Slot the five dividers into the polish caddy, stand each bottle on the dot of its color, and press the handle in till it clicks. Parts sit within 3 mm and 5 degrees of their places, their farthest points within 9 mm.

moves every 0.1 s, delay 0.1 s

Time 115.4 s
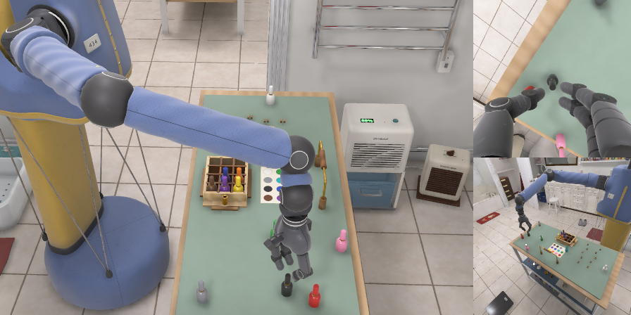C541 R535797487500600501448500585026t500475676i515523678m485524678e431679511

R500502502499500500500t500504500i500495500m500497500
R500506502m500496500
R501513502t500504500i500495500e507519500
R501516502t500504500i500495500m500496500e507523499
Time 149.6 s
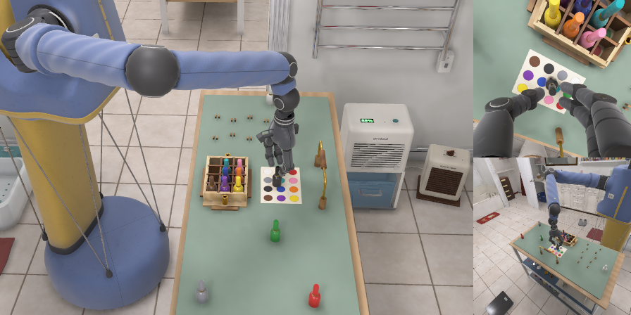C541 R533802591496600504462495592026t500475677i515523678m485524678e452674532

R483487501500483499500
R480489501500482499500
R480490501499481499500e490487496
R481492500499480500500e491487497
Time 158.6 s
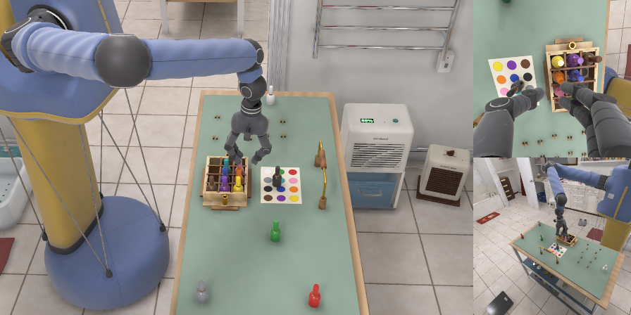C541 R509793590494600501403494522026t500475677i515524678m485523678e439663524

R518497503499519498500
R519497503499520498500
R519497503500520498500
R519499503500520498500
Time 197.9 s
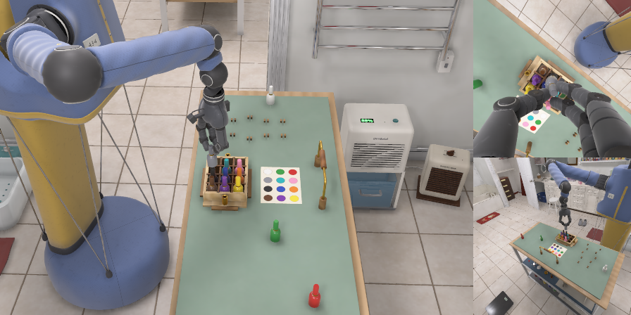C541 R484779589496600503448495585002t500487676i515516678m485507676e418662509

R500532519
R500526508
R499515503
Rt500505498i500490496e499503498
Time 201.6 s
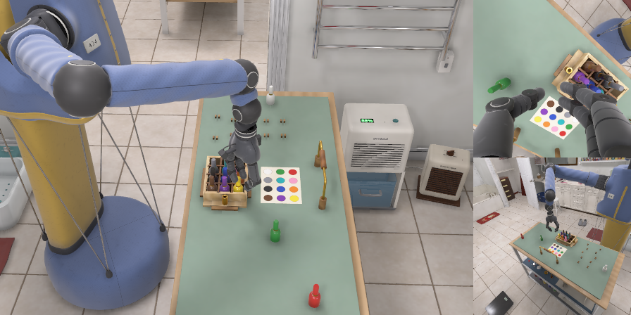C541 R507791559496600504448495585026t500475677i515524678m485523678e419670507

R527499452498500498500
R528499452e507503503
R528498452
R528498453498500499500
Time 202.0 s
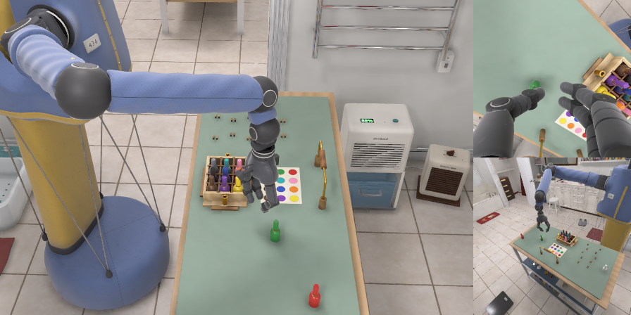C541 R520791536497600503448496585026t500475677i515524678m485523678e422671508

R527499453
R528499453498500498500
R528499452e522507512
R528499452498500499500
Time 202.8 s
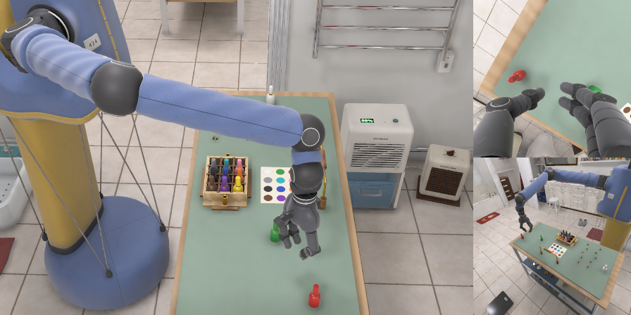C541 R542791497499600502448498585026t500475677i515524678m485523678e438676517

R523510460498500499500
R517511473
R509511486
R503506496498500499500
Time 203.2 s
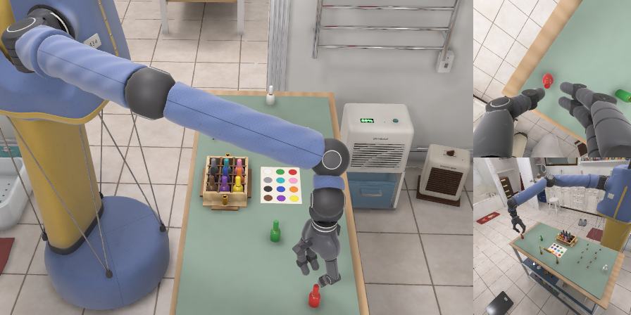C541 R552795480499600502448498585026t500475677i515524678m485523678e453687528

hold
hold
hold
R499503503t500505500i500495500m500496500
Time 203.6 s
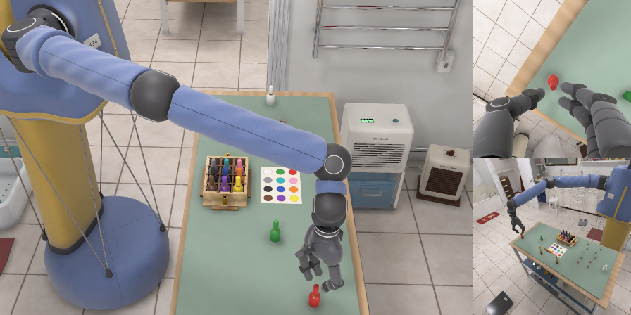C541 R553797478500600500448500585026t500475677i515524678m485523678e454689529

R499507503t500506500m500495500
R499514503t500506500i500494500
R499517503t500506500i500494500m500495500
R499515502t500505500i500494500m500495500
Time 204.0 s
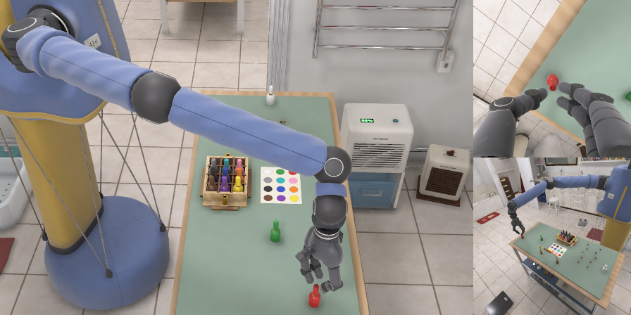C541 R553800479500600500448500585016t500481677i515519678m485519678e454691529

R499509502i500495500m500495500e507519504
Rt500502499i500498499m500499500e507516505
Rt500505498i500496498m500499499
Rt500508496i500494497m500497498
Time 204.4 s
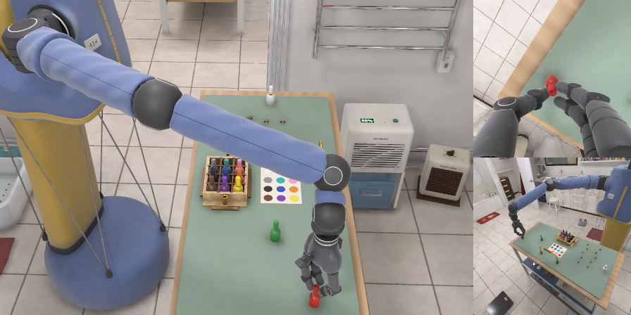C541 R554805479500600500448500585008t500484677i515515679m485514678e455695528

R498499502t500509496i500493497m500496498
R498497502t500508497i500492497m500496499
R498491502i500491497
R498482504t500503499i500493497m500501500
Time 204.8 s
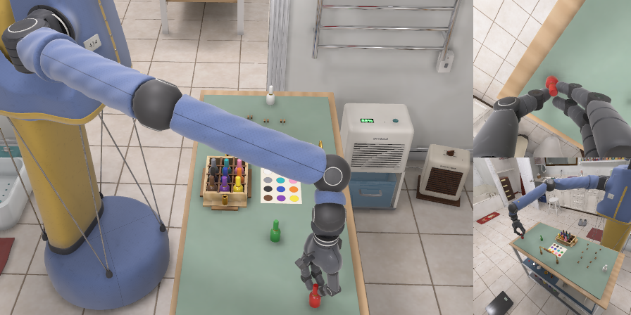C541 R553805479500600500448500585004t500487676i515516678m485511676e455695528

R495469511t500501500i500494498m500503501
R490461521
R485462534
R482472544t500504498i500494498m500499500
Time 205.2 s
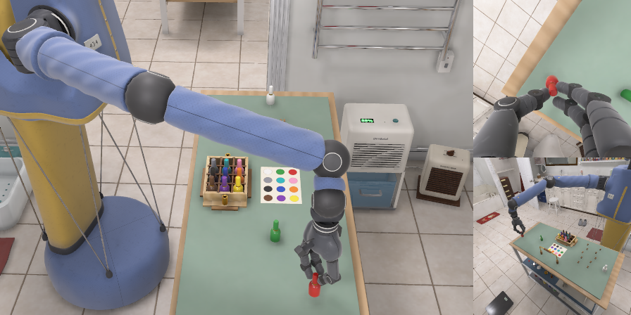C541 R551793484501600500448501585006t500486677i515516678m485512677e446683523

R480482551501500501500t500505498i500493498
R480489553t500506497i500492497m500498499
R480491554
R480491555502500502500t500507497i500491497m500498499e489492494
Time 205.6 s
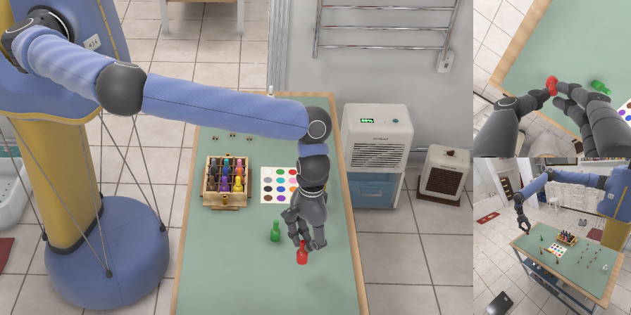C541 R544786502500600499448501585005t500486676i515516678m485512677e437676517

R479491555e491492496
R480490555e492495496
R479491554502500501500t500506498e494494498
R480491554e497484504
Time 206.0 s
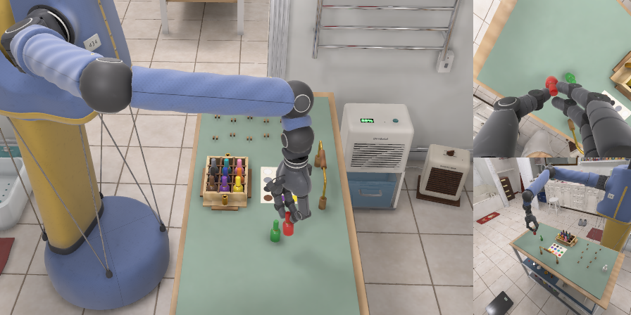C541 R536783524499600500448500585003t500487676i515516678m485510676e431672513

R480491555502500502500e499483506
R480491555i500490496m500499500e500490504
R479492555e502496503
R479492554502500501500e503498503
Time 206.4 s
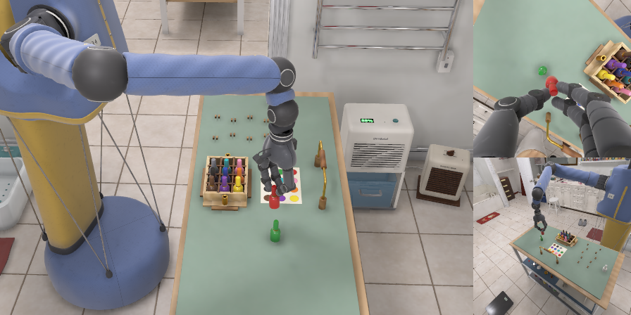C541 R527779549498600501448498585003t500487676i515516678m485509676e428664515

R480491554e504497504
R480491555502500501500e506488510
R480492556502500502500e508481515
R479493555e510486515
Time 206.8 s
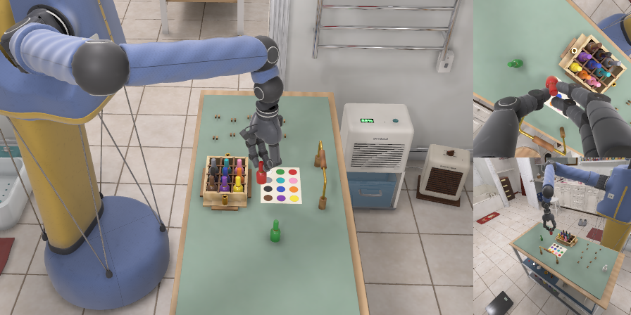C541 R520777568498600502448497585003t500487676i515516678m485509676e429661517

R480497555e511495511
R480502554e514502510
R480510552502500501500e517507510
R482518549e520512510
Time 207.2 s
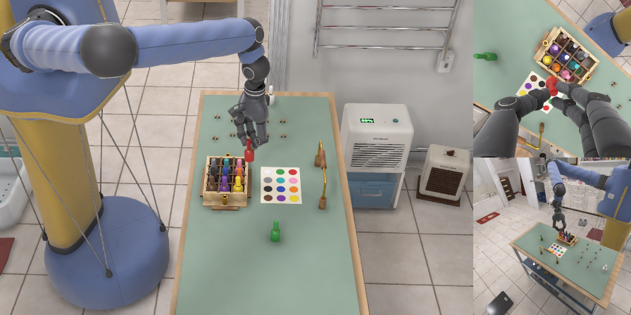C541 R511776590497600502448496585003t500487676i515516678m485509676e433656523

R485530539t500505498m500501500e521519509
R490536528501500501500t500506498i500489496m500499500e520524506
R494532516m500499500e514523501
R497521507e508516499
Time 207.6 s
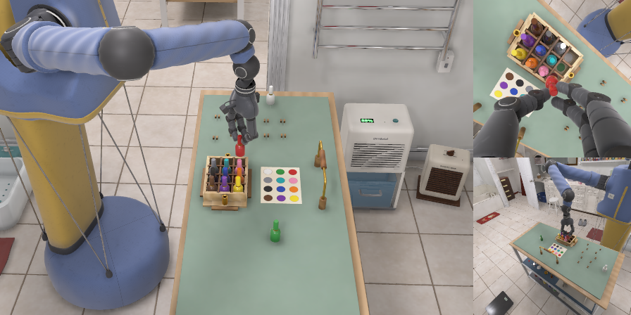C541 R505789607495600503448495585003t500487676i515516678m485509676e444664528

R498510502e502509497
Rt500504499i500491497m500503501e500505498
Rt500501500i500493498m500504502
Rm500504501
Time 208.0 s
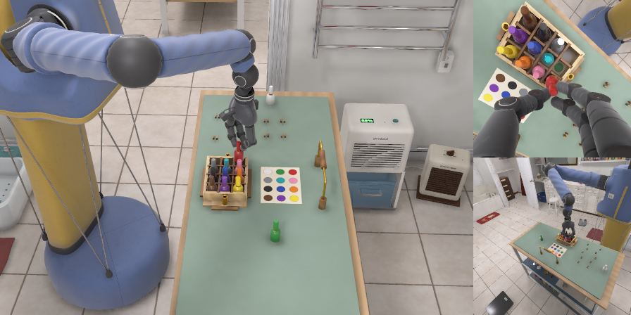C541 R505793608495600504448494585003t500487676i515516678m485509676e444666527

R500499501t500503499
R500501502i500494498
R500502502499500499500
R500502502498500498500
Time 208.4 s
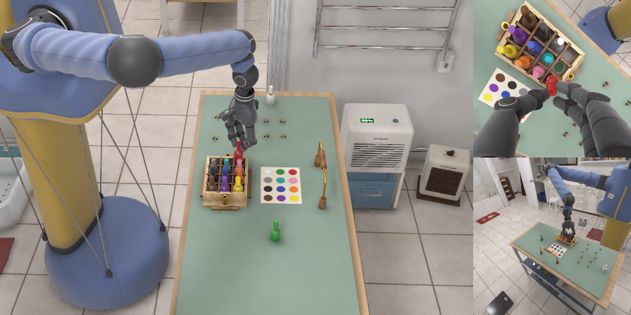C541 R505794608495600504448494585006t500485677i515515679m485512677e445666528

R500503503498500497500
R499508503
R499513502
R500515500
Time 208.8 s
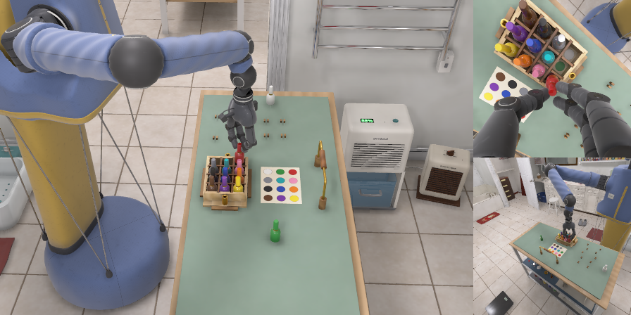C541 R505797609498600502448497585006t500485677i515515679m485513677e446668528

R500515501
R499512501
R499508501e502505500
hold
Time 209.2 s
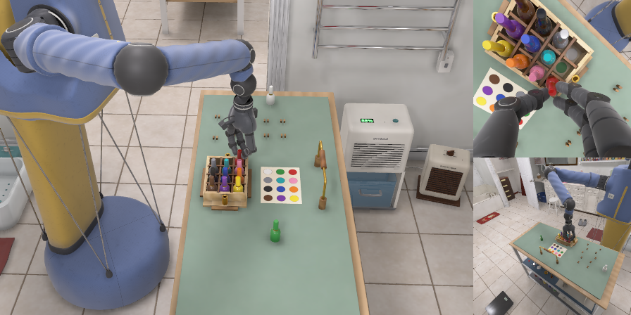C541 R505803608498600502448497585006t500485677i515515679m485513677e447672528

R499500502
hold
hold
Rt500504498i500493497m500499500
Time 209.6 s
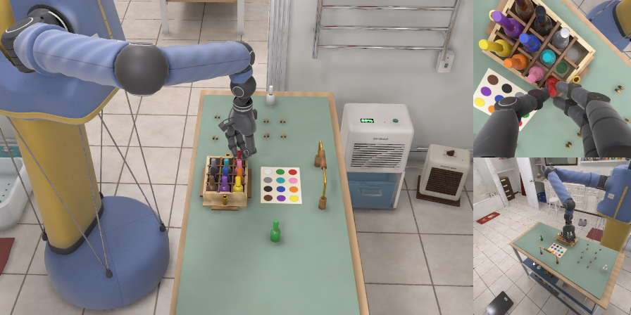C541 R505804608498600502448497585006t500486677i515515679m485513677e448672528

Rt500503498i500494497m500500501
Rt500503499i500494498
hold
R499498501m500500499
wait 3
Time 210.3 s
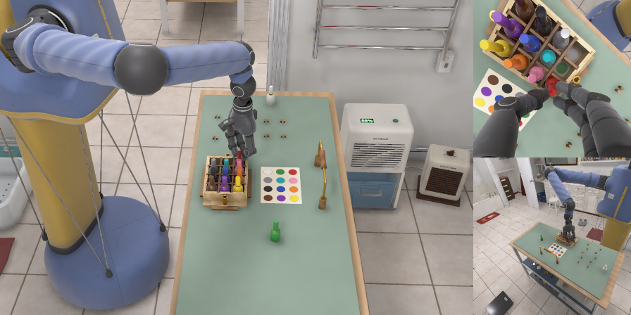C541 R505804608498600502448497585006t500486677i515515678m485512677e447671528

R500499502t500502499i500497499
R500500502t500499500i500499500
Rt500498500i500502500m500502500
R499497501t500497500i500503500m500503500
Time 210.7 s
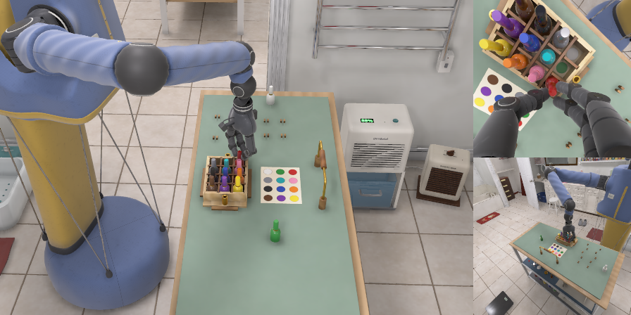C541 R505804608498600502448497585007t500485677i515516679m485513677e448672528

R499491501t500496500i500504500m500505500
R500484499t500492500i500507500m500508501
R504477489t500492500m500507501
R508473477t500495500m500505501
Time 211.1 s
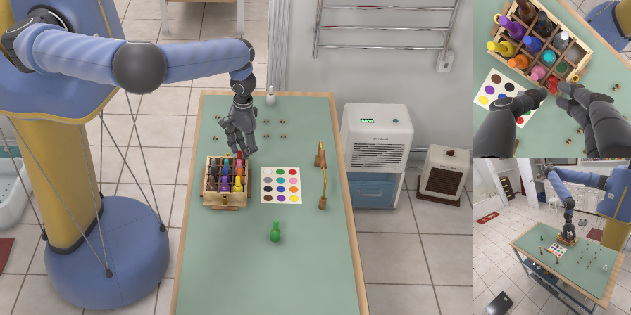C541 R505800608498600502447497585020t500478677i515522679m485519677e447670528

R512478463m500503501e480489486
R516484453499500500500i500500499
R518490449
R518494448m500501500
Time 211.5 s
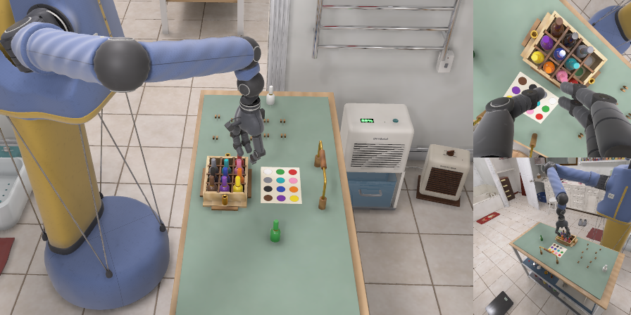C541 R511792591498600502447497585026t500475677i515524678m485523678e439665522

R518497448499500499500e485502488
R517498448498500499500e488502490
R517498449e491503492
R517500448e493505492
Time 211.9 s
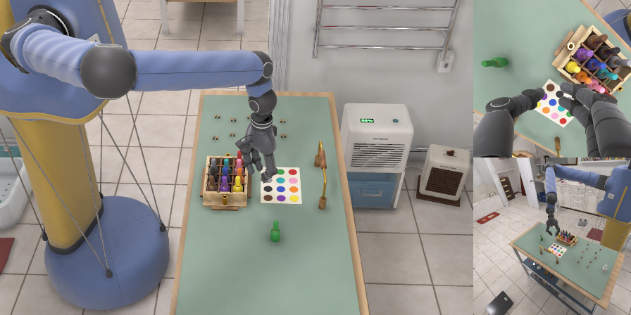C541 R519791569499600502447498585026t500475677i515524678m485523678e432666517

R518502448498501499500e495506494
R517503448e497507495
R516506451e500508497
R515509457
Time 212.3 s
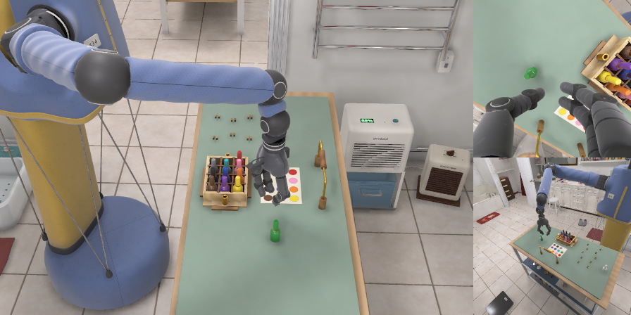C541 R526792546499600501448499585026t500475677i515524678m485523678e429667514

R511511470
R506510484
R501505495
R499501500
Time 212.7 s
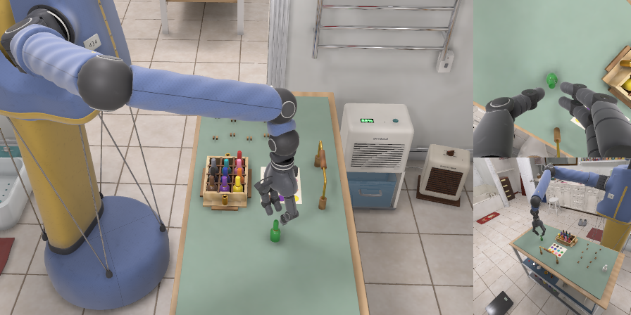C541 R530797535499600501448499585026t500475677i515524678m485523678e430671514

hold
hold
R500502502t500506500i500496501m500495500
R500507502e502515496
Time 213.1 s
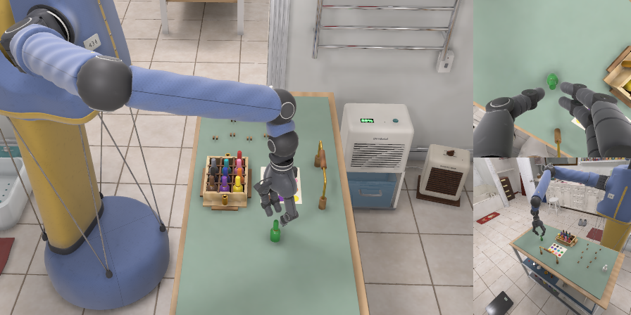C541 R530798535499600500448499585024t500476677i515523678m485523678e430671514

R499513502500500499500t500506500i500495500m500495500e502524493
R498516501t500506500i500494500m500495500e501523493
R498514501t500506500i500494500m500495500
R500508502i500494500m500495500
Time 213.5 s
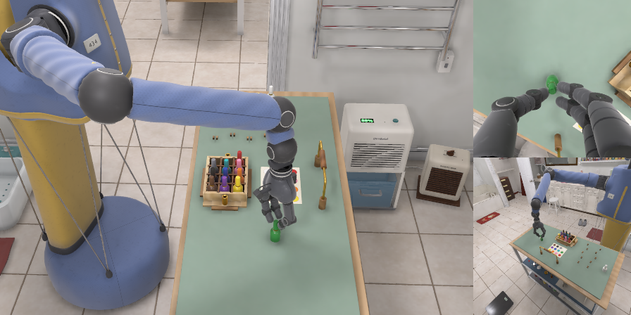C541 R530804534500600500448500585011t500483677i515517678m485517678e430677511

R499504502499499500500t500503499i500498499m500498499
Rt500506497i500496498m500497498
Rt500508496i500494497m500496498
hold
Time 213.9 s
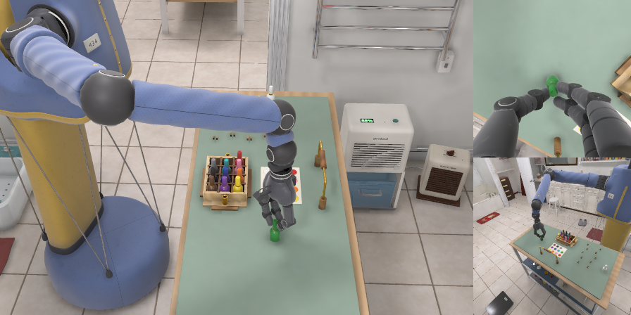C541 R530806535500600500447500585005t500487676i515516678m485512677e431679511

R500497501i500492497
R499492502t500507497m500498499
R497484506i500491497
R491476519
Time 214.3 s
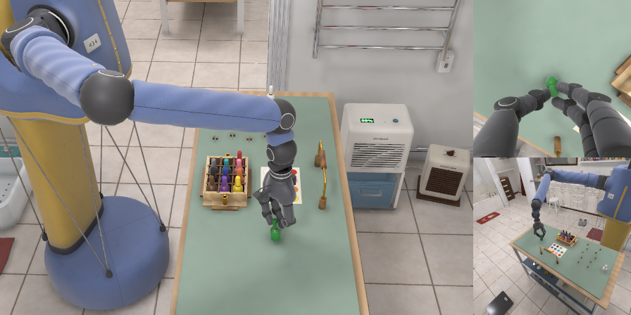C541 R530804535500600500447500585003t500487676i515516678m485510676e431678511

R485472532
R480473541501500501500
R477475546e496487502
R477478548e499488504
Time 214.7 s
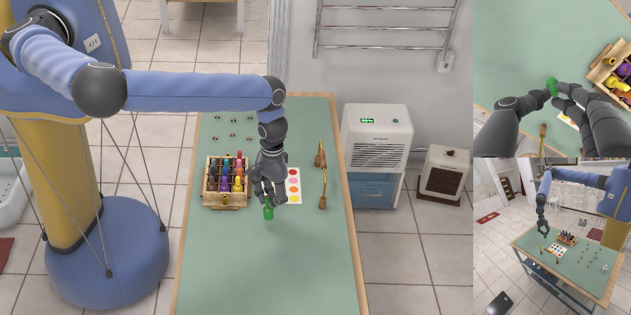C541 R522793550500600500447500585003t500487676i515516678m485509676e427672511

R477478549501500501500e500489504
R476480550502500502500e502491505
R476480550e503491506
R476481550502500502500e505492507
